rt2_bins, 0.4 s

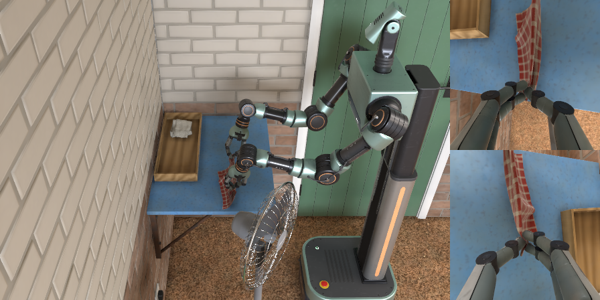R 616 -106 928, 27 27 -92, 96 -5 27, 0, tips 0 -7 146, 12 4 147, -12 6 146. L 617 98 926, 24 -27 -93, -97 -2 -25, 0, tips 0 7 146, 12 -4 147, -12 -6 147. Base. Camera 640 1589 2322, 0 -78 -63, -100 0 -1

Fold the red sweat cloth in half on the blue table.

0 90 129 103 143 135 132 255 128 128 128 128 128 128 128 128 128 89 129 104 109 127 126 255 128 128 128 128 128 128 128 128 128 128 128 128
